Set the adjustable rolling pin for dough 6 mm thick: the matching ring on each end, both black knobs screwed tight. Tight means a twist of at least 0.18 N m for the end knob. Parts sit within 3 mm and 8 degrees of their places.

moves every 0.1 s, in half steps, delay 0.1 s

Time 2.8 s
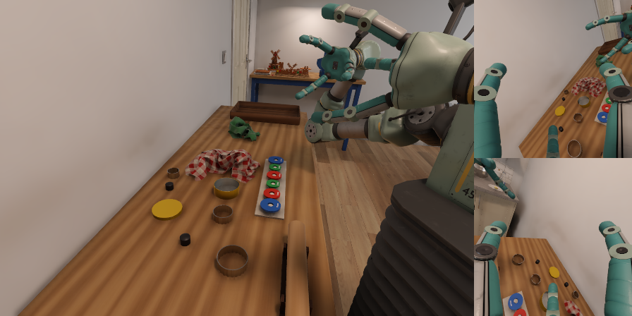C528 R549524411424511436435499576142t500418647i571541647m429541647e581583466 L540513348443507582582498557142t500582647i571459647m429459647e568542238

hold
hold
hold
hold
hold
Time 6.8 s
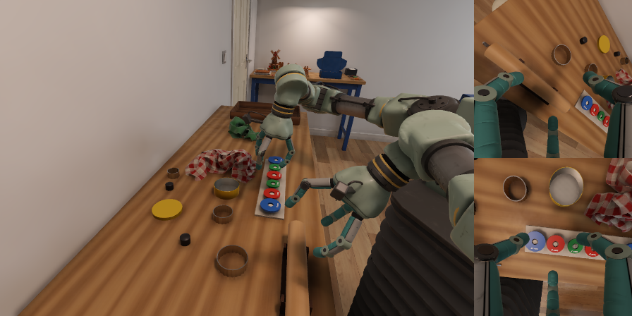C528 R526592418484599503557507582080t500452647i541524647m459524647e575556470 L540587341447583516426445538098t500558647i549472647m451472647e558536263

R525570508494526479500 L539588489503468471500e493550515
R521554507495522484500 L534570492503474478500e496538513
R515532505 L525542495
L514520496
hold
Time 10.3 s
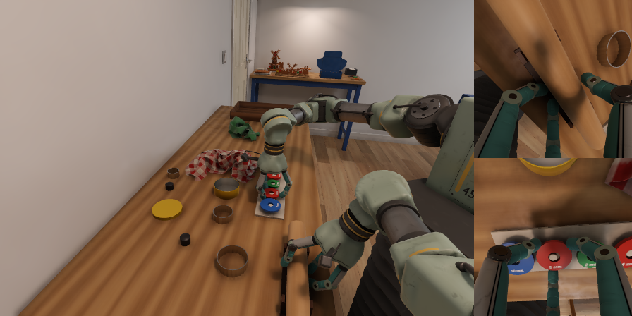C528 R530621421500600500571500570051t500471647i527516647m465521647e579564472 L542618340461592508410460519043t500554647i515492646m485492646e556553267

Rt500506498i493496497m509495498
Rt500507498m509495498 Li499501502m501501502
Lt500488499i491505494m509505494
R503486499 Lt500477496i480512484m520512484
R503472499 Lt500468492i474516476m526516476
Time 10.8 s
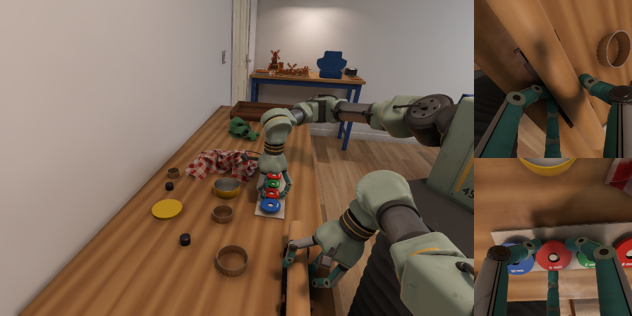C528 R530621421500600500571500570049t500472646i526514646m466520647e579564472 L542618340461592508410460519030t500550647i507494644m493494644e556553267

R501448496498500499500 Li478515480m522515480
R501424492 Lt500469492i477515481m523515481
R494400479494500498500
R488382465490500497500
R480374450487500496500
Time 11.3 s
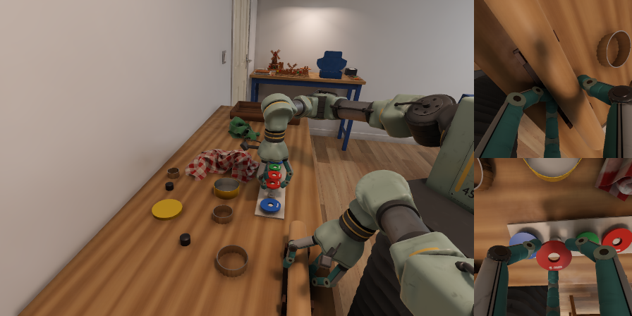C528 R530611420500600499571501570049t500472646i526514646m466520647e578561471 L542618341461592508410460519026t500548646i505495643m495495643e556553267

R475372440484500497500
R473372435484500497500
R471374432484500497500e430450455
R473376433485500495500i493498498m508494498e433436453
R474382437487500496500e443428455 Le500502500
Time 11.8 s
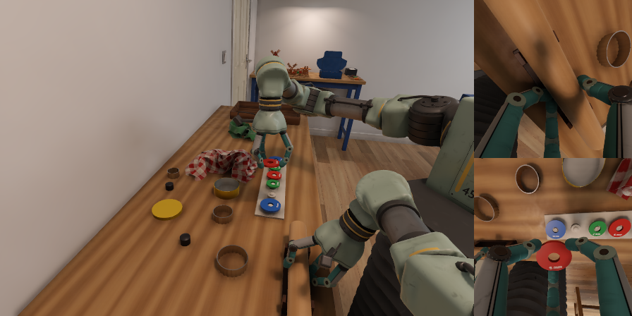C528 R524584407503599487571507570049t500472646i526514646m466520647e565556464 L542618340461592508410460519026t500548646i505494643m495494643e556553267

R479396447489500496500e453436458
R482416457492500499500e465448466
R492448472e479468479
Re489484488
hold
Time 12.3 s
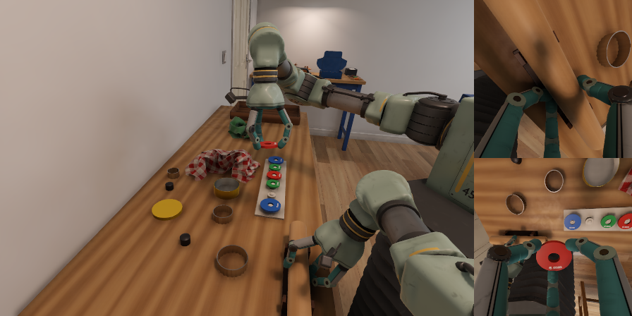C528 R520567398505598481571510569049t500472646i525515646m465520647e556543456 L542618340461592508410460519026t500548646i505494643m495494643e556553267

R501496498
R501496498
hold
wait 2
R501490492498498499500 L503486499
R495482482497496501500 L503470499
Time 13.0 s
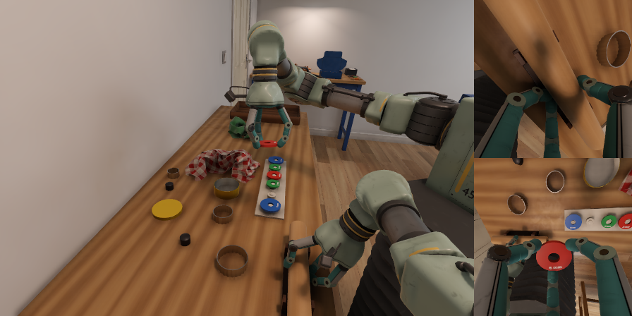C528 R519566398505598481571510569049t500472646i525515646m465520647e555543456 L542618340461592508410460519026t500548646i505494643m495494643e556553267

R491470470496492501500 L501442498506498500500
R487462462493486502500 L501418498514496502500
R484452453491482503500 L497402495527492502500
R481446448488478505500 L492400493537488503500
R480444445486476504500 L483406493545486504500
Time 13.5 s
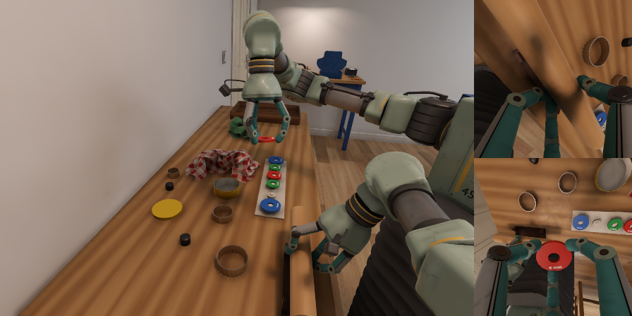C528 R516560391505597477565514574049t500472646i525515646m465520647e552540451 L541606340460590515410458513026t500547646i505494643m495494643e557548263

R478446445486474504500 L477416493547486503500
R479448447486474506500 L473424492549486499500
R478448449486474506500 L467430492549486497500
R480448450483474507500 L461436490549486497500
R480448450483474507500 L457442490550488495500
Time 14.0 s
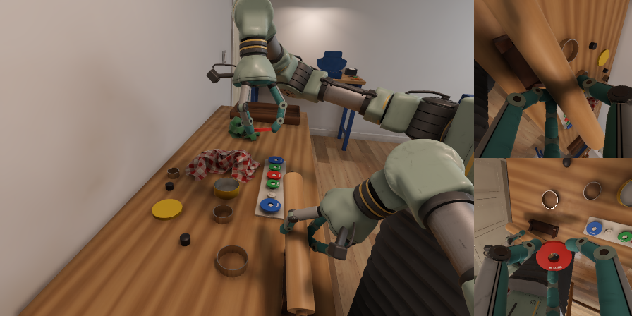C528 R511549380507595468550524583049t500472646i525515646m465520647e546534443 L535590340458582540410459489026t500547646i505494643m495494643e562553249

R481448448483474507500 L453446489550490495500
R479446447485474508500 L449450490551490493500
R478446445484474510500 L443456488551490491500
R478444443484476510500 L437458488550492489500
R481448448487478508500 L430462488548494488500
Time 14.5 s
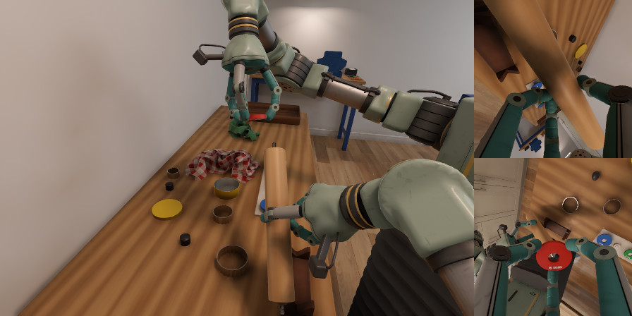C528 R506539369509591459533536587049t500472646i525515646m465520647e542528434 L525580339458566563409471470026t500547646i505494643m495494643e568566241

R484452453489482507500 L426462489545494489500
R487460462492488506500 L432468491541496490500
R489468469492492504500 L442472492532496491500
R496478480 L462480494521498494500
L482486496
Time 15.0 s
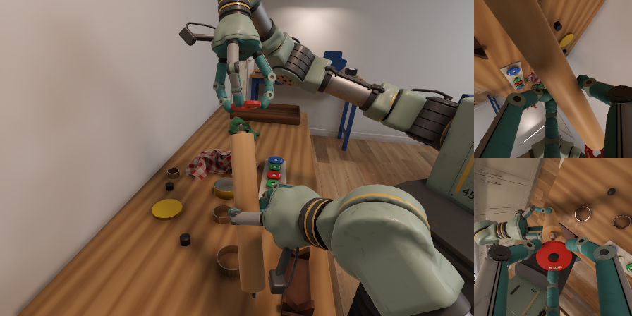C528 R503531361510588454522543588049t500472646i525515646m465520647e539522425 L510573338461549578409489461026t500547646i505494643m495494643e571577242

R504494495499498502500
hold
hold
L503496499
R498502493
R488512484t500505499i494498498m508496498 L503496499499500502500
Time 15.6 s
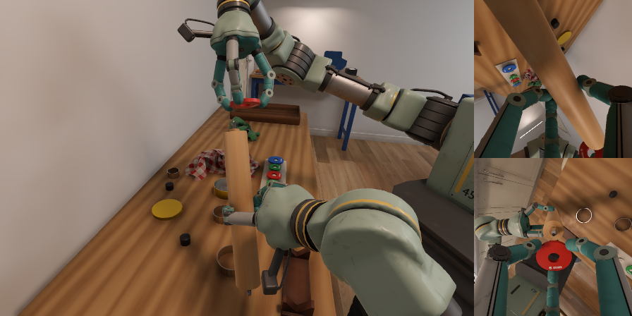C528 R502530360510588454521544587049t500472646i525515646m465520647e539521424 L509572338461547579409491461026t500547646i505494643m495494643e571578243

R479524474501500498500
R475536467499500497500
R479538466
R490534472
R500524479
